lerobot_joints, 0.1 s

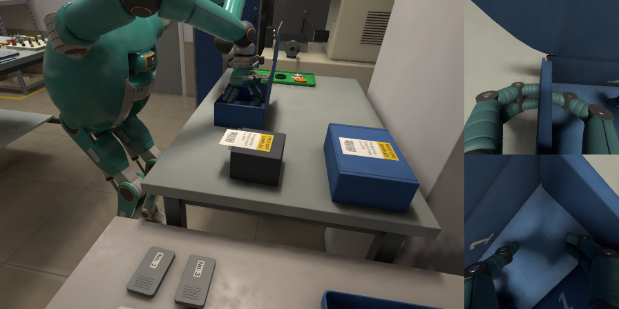R joints 136 43 -111 85 -71 70 10, 572 -78 869, 11 -10 -99, -60 -80 2, 75, tips 0 -45 144, 12 45 147, -12 48 145. L joints 138 46 -116 110 -117 62 24, 592 74 867, 62 8 -78, 16 -99 3, 8, tips 0 16 129, 12 -9 130, -12 -10 130. Torso joints 380. Base. Camera 822 -882 1246, -28 79 -54, 93 35 3
{"right_j1.pos": 136.3, "right_j2.pos": 43.4, "right_j3.pos": -110.9, "right_j4.pos": 85.4, "right_j5.pos": -71.4, "right_j6.pos": 69.5, "right_j7.pos": 9.7, "right_grip.pos": 59, "right_thumb_x.pos": 0.0, "right_thumb_y.pos": -45.3, "right_thumb_z.pos": 144.4, "right_index_x.pos": 11.5, "right_index_y.pos": 44.9, "right_index_z.pos": 146.5, "right_middle_x.pos": -11.5, "right_middle_y.pos": 48.0, "right_middle_z.pos": 145.2, "left_j1.pos": 138.1, "left_j2.pos": 46.0, "left_j3.pos": -115.7, "left_j4.pos": 109.7, "left_j5.pos": -117.3, "left_j6.pos": 62.1, "left_j7.pos": 24.1, "left_grip.pos": 7, "left_thumb_x.pos": 0.0, "left_thumb_y.pos": 16.0, "left_thumb_z.pos": 129.3, "left_index_x.pos": 11.5, "left_index_y.pos": -9.3, "left_index_z.pos": 129.9, "left_middle_x.pos": -11.5, "left_middle_y.pos": -9.7, "left_middle_z.pos": 130.1, "t1.pos": 380.2, "forward.pos": 0.0, "left.pos": 0.0, "turn_left.pos": 0.0}

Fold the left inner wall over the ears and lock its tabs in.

{"right_j1.pos": 135.2, "right_j2.pos": 42.9, "right_j3.pos": -111.6, "right_j4.pos": 85.6, "right_j5.pos": -72.2, "right_j6.pos": 68.3, "right_j7.pos": 10.2, "right_grip.pos": 59, "right_thumb_x.pos": 0.0, "right_thumb_y.pos": -46.8, "right_thumb_z.pos": 145.1, "right_index_x.pos": 11.5, "right_index_y.pos": 45.3, "right_index_z.pos": 146.5, "right_middle_x.pos": -11.5, "right_middle_y.pos": 44.6, "right_middle_z.pos": 146.3, "left_j1.pos": 138.1, "left_j2.pos": 45.7, "left_j3.pos": -115.7, "left_j4.pos": 109.5, "left_j5.pos": -118.0, "left_j6.pos": 62.1, "left_j7.pos": 24.4, "left_grip.pos": 0, "left_thumb_x.pos": 0.0, "left_thumb_y.pos": 4.9, "left_thumb_z.pos": 121.6, "left_index_x.pos": 11.5, "left_index_y.pos": 1.6, "left_index_z.pos": 123.9, "left_middle_x.pos": -11.5, "left_middle_y.pos": 1.3, "left_middle_z.pos": 123.9, "t1.pos": 379.4, "forward.pos": 0.0, "left.pos": 0.0, "turn_left.pos": 0.0}
